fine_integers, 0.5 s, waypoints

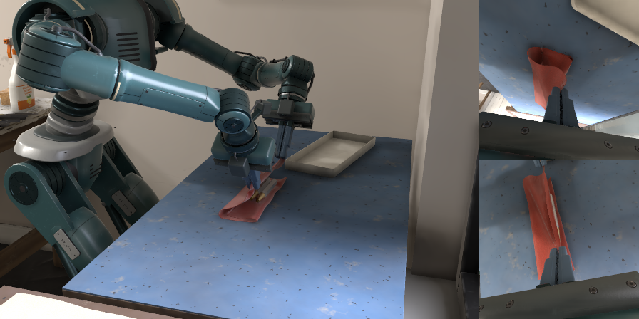R 472 -219 74, 3 57 -82, 100 -5 0, 2. L 481 -21 74, -3 -59 -81, 100 -3 -1, 2. Base. Camera 760 -1237 475, -28 91 -32, 95 30 1
47236,-21863,7351,-19280,-18226,-6043,200,48091,-2106,7427,18975,18394,-6253,170,0,0,0

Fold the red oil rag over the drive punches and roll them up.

51259,-22095,3314,-19403,-18339,-5918,0,52686,-2369,3409,18984,18385,-6287,0,22,-22,2
